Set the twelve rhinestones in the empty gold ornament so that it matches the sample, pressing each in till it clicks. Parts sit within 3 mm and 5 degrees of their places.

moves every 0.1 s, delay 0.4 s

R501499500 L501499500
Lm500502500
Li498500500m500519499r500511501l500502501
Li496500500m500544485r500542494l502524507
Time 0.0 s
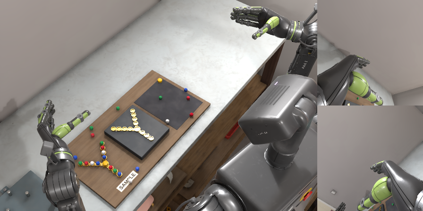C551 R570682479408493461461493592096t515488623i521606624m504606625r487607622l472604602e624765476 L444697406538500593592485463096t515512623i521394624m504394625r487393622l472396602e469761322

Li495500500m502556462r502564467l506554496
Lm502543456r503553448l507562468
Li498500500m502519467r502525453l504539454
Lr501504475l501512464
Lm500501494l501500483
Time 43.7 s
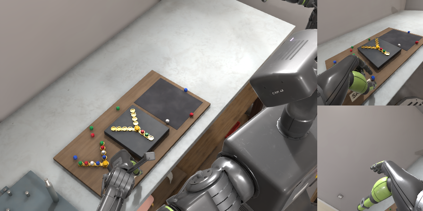C551 R570650479408493461461493592096t515488623i521606624m504606625r487607622l472604602e625732476 L489761398539589524552500415010t515471625i516436625m506457574r490460566l479461560e469694294

L499507502
L500505501
L500504500
L500503500
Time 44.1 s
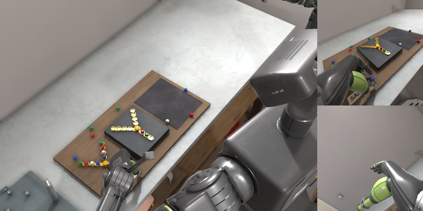C551 R570650480408493461461493592096t515488623i521606624m504606625r487607622l472604602e625732476 L488764400539589524552500415010t515471625i516436625m506457574r490460566l479461560e468697296

hold
hold
hold
L502500500
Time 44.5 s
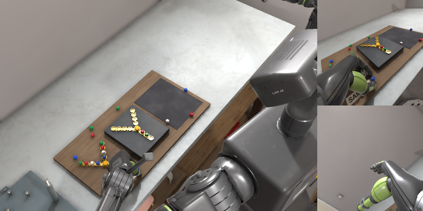C551 R570649479408493461461493592096t515488623i521606624m504606625r487607622l472604602e625732476 L487766401539589524552501415010t515471625i516436625m506457574r490460566l479461560e467699297

L502498501t499495500i500504500
Lt500495500
Lt500494500i500505500
Lt500495500i500505500
Lt500495500i501505500
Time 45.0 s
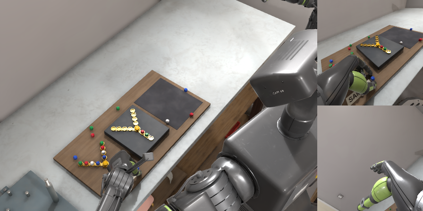C551 R570650479408493461461493592096t515488623i521606624m504606625r487607622l472604602e625732476 L488766401539589524552500415009t515470625i516436625m506457574r490460566l479461560e467699297

L501499499t500497499i500503499
Lt501493497i501506497m500500498r500499498l500500498
Li501507497m501500497r500500497
Lt500491497i501508498l500500497
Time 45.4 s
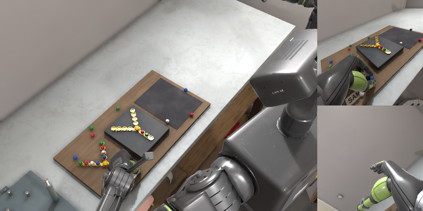C551 R570650479408493461461493592096t515488623i521606624m504606625r487607622l472604602e625732476 L488766401539589524552500415002t515465625i516440626m506457574r490460566l479461560e467699297

Lm500500497r500500497
Lm500500497r500500497l501500498
Lt501492498m500500497l501499498
Lm500500497r500500497l500499498
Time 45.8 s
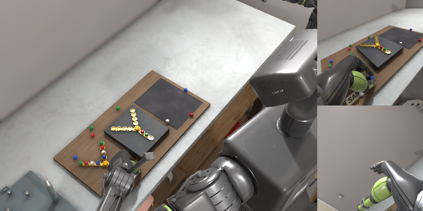C551 R570650479408493461461493592096t515488623i521606624m504606625r487607622l472604602e625732476 L488766401539589524552500415001t515465624i516441625m506456572r491460564l479461558e467699297

hold
Lm500500497r499499498l500500498
hold
hold
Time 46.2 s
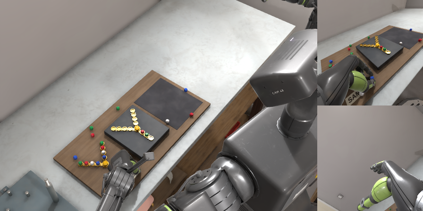C551 R570650479408493461461493592096t515488623i521606624m504606625r487607622l472604602e625732476 L488766401539589524552500415000t515464624i516441626m507456569r491460561l479460555e467699297

L501499501m500499499r500499499l500499499
hold
hold
hold
L501490503500507500500
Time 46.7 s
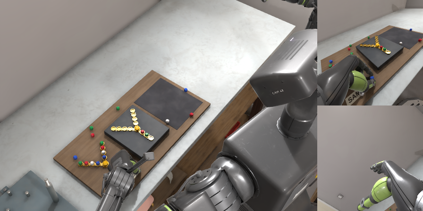C551 R570650479408493461461493592096t515488623i521606624m504606625r487607622l472604602e625732476 L488766401539589524552500415000t515464624i516441626m507456565r490459558l479460553e467699297

L502480510500514500500
L505476523500517500500
L510478536500518500500e484513536
L512484543500519500500
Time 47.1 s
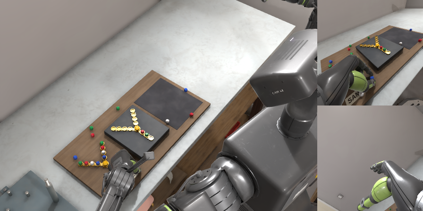C551 R570650479408493461461493592096t515488623i521606624m504606625r487607622l472604602e625732476 L488765401539589523551500414001t515464624i516441626m507455565r490459558l478459553e467699297

L512492544500519500500
L510499535500517500500
L507503523501514500500
L504503511501508500500
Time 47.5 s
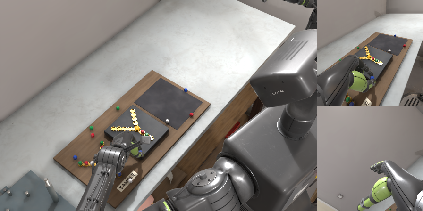C551 R570650479408493461461493592096t515488623i521606624m504606625r487607622l472604602e625732476 L491756413543589512527500404001t515464624i516441626m507455565r490459558l478459553e463702306

L501500502500503500500
L500499499
hold
hold
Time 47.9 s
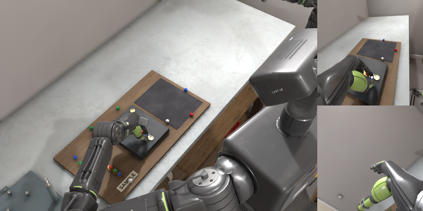C551 R570650480408493461461493592096t515488623i521606624m504606625r487607622l472604602e625732476 L494757426545589501503500400001t515464624i516441626m507455565r490459558l478459553e458709325

L506501500
L511502500
L511503500
L507504500
L504505500
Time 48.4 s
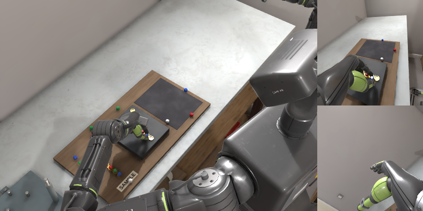C551 R570650480408493461461493592096t515488623i521606624m504606625r487607622l472604602e625732476 L494757426545589501502500400001t515464624i516441626m507455565r490459558l478459553e458709327

L501505499
L500504499
L500503499
hold
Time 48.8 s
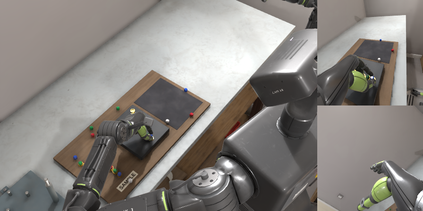C551 R570650480408493461461493592096t515488623i521606624m504606625r487607622l472604602e625732476 L498759427545589501502500400001t515464624i516441626m507455565r490459558l478459553e459711328

hold
hold
Lt501496499i501504499
Lt499500500i500499500
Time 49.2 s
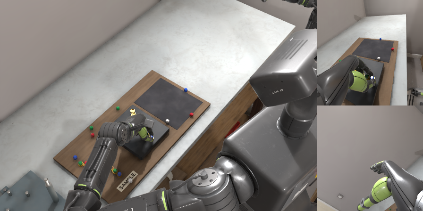C551 R570650480408493461461493592096t515488623i521606624m504606625r487607622l472604602e625732476 L498760427545589501502500400001t515464624i516441626m507455565r490459558l478459553e459711328

Lt500502500i500498500
Lt500504500i499496500
Lt500504500i499496500
hold
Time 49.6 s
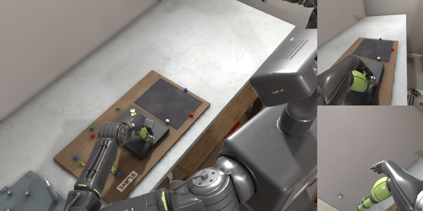C551 R570650480408493461461493592096t515488623i521606624m504606625r487607622l472604602e625732476 L498761427545589501502500400001t515464624i516441626m507455565r490459558l478459553e459711328

L501499499i500499500m500501503r500501504l500502502
Lm500501505l501502503
L501496499500500503500m500499504l501502503
L501490500500500508500m500499504r500500502l500500505
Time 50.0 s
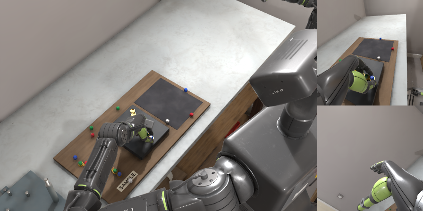C551 R570650480408493461461493592096t515488623i521606624m504606625r487607622l472604602e625732476 L498761427545589501502500400006t515468625i515438626m507455565r490459558l478459553e459712328

L501488500500500512500t500494500i501507500m499500505r500500505
L503490500500500514500
L503494500500500514500t500494500i501507500
L503497500500500515500t500494500i501507500
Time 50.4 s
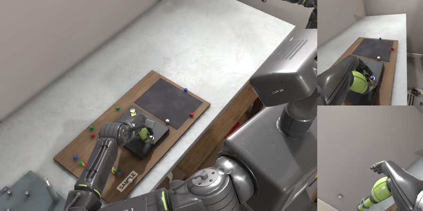C551 R570650480408493461461493592096t515488623i521606624m504606625r487607622l472604602e625732476 L499760427544590501502500400008t515469625i515437626m507456569r490460561l479461555e459711329

L503499499500500515500t500495499i501507499
L503500499499500515500t499495500i500505499
L503501500499500512500t500497499i500504499
L502503500500500508500t500493498i501508498m501500498r500500498l501500498
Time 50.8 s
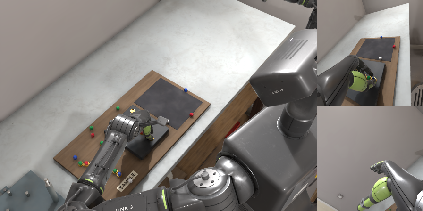C551 R570650480408493461461493592096t515488623i521606624m504606625r487607622l472604602e625732476 L498757427525597501502500400000t515464625i516443626m506456574r490460566l478461559e458709331

L501507499500500505500t501495498i501506498m501500497r500500497
L500512498i501506498l501500497
L500513498t501492497i502508497m500500497r500500497
L500512498t501492498m500500497r500500497l500500498
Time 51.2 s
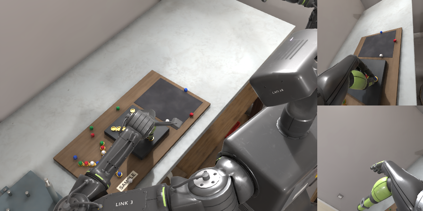C551 R570650480408493461461493592096t515488623i521606624m504606625r487607622l472604602e625732476 L499757427504600500502500400000t515460625i516447626m506456574r490460566l478461559e458710337

Li501509497m500500497l500500498
Lm500500497r500500497l500500498
Lm500500497l500499498
L499507498
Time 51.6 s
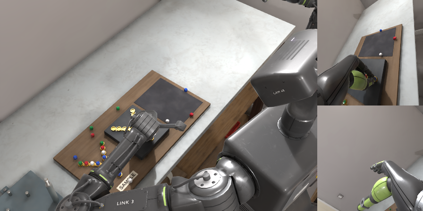C551 R571649479408493461461493592096t515488623i521606624m504606625r487607622l472604602e625732476 L499759428499600501502501400000t515459624i517448626m507456571r490460563l479461556e458711338

L499496498m500499498r500499498l500499499
L504489505500497498500t501495498i501507498m500500499r500499499
L512486517502493495500t501501499i500499499m500500503r500500502l500500502e500499520
L520488527503489493500t501509500i499489500m500501507r500501504l500501504e505506534
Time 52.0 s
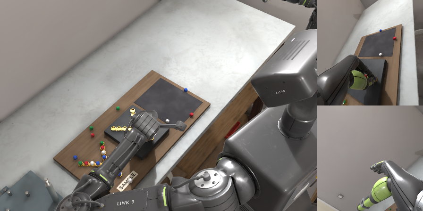C551 R571650479408493461461493592096t515488623i521606624m504606625r487607622l472604602e625732476 L499759428499600501502501400000t514459624i517449626m507456567r490460560l479460554e458712338

L524493535504486492500t500511500i498485501m500501508l500501503
L527496539504485492500t500509500i498484501
L527498539504485492500i499493499r500500502l500500502
L526500539504485491500i500499499m500500501
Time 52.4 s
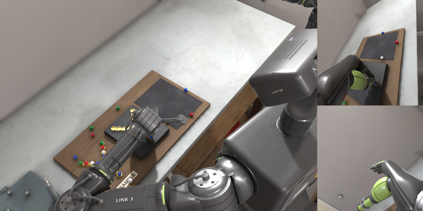C551 R570650480408493461461493592096t515488623i521606624m504606625r487607622l472604602e625732476 L501755431503600502507501400000t515460624i517449625m507456566r490459559l478459553e458711342

L526501539504484491500r500500502
L526503539505483491500r500500502l500500501e528516538
L525505540505484491500r500500502l501501502e530514535
L523508539504485491500e532514532
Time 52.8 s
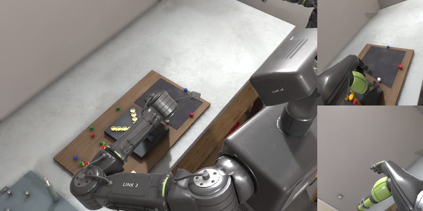C551 R570650480408493461461493592096t515488623i521606624m504606625r487607622l472604602e625732476 L513753448514599509529504404010t515471624i515434626m507457574r491460563l478460557e464718361

L521510538504485492500e533513529
L516513531504486493500
L509515521504487493500
L503512511503490495500
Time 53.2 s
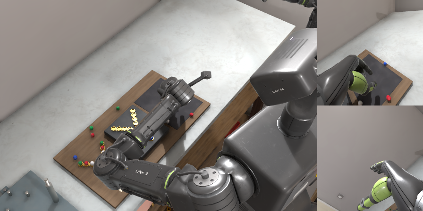C551 R570650480408493461461493592096t515488623i521606624m504606625r487607622l472604602e625732476 L524755467525595519552504415010t515471624i515436625m507457574r491460565l478461559e476726378

L500505503
hold
L499499499501500500500
hold
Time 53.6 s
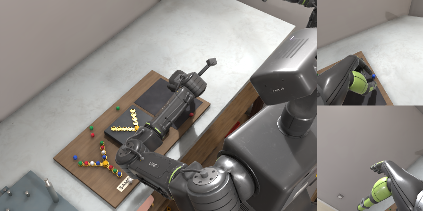C551 R570650480408493461461493592096t515488623i521606624m504606625r487607622l472604602e625732476 L532760482531590530569500428010t515471624i515436625m507457574r491460566l479461560e489731387

hold
hold
hold
L499498498
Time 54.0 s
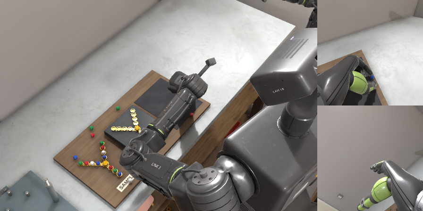C551 R570650480408493461461493592096t515488623i521606624m504606625r487607622l472604602e625732476 L532762483531589533572500431010t515471624i515436625m507457574r491460566l479461560e490733388

hold
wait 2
L497504503
L493508506
L495508504
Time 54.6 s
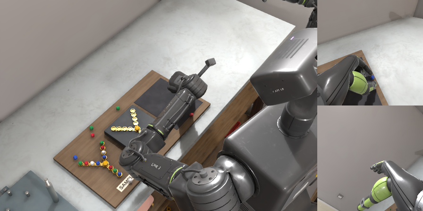C551 R570650480408493461461493592096t515488623i521606624m504606625r487607622l472604602e625732476 L531762483531589533572501431010t515471624i515436625m507457574r491460566l479461560e490733387

L497507501
L499506499
L500505499
L500504499
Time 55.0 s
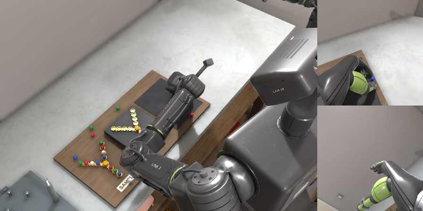C551 R570650480408493461461493592096t515488623i521606624m504606625r487607622l472604602e625732476 L530764485531589533572500431010t515471624i515436625m507457574r491460566l479461560e490733388

hold
hold
L500501499
L500500499t499496500i500504500
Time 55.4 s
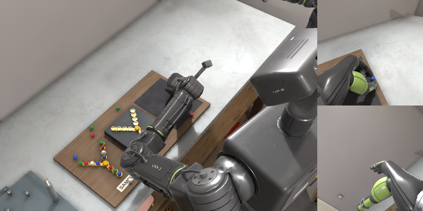C551 R570650479408493461461493592096t515488623i521606624m504606625r487607622l472604602e625732476 L529766485531589533572501431010t515471624i515436625m507457574r491460566l479461560e491734387

L500499499
Li500504500
Lt500496500i501505500
Lt500496500
Lt500496500i501505500
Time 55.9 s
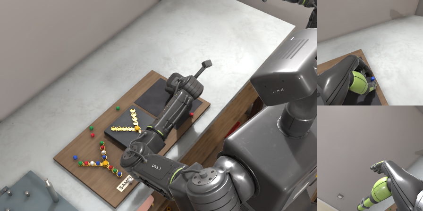C551 R570650480408493461461493592096t515488623i521606624m504606625r487607622l472604602e625732476 L529766485531589533572500431009t515471624i515436625m507457574r491460566l479461560e491734387

Lt500498499i500502499
Lt500494498i501506498m500500498r499499498l500499498
Lt500493497i501507497m500500497r500500497l500500497
Lt500494499i501505499m500500497
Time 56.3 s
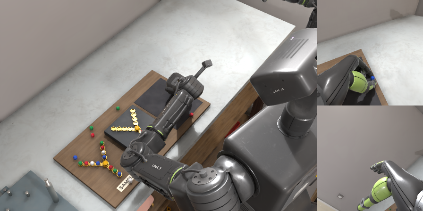C551 R570650480408493461461493592096t515488623i521606624m504606625r487607622l472604602e625732476 L529766485531589533572500431003t515467625i516441626m507457574r491460566l479461560e491734387

Lt500496499i500504499m500500497r500500497l500500497
Lm500500497
hold
L500498498r500499499l500499499
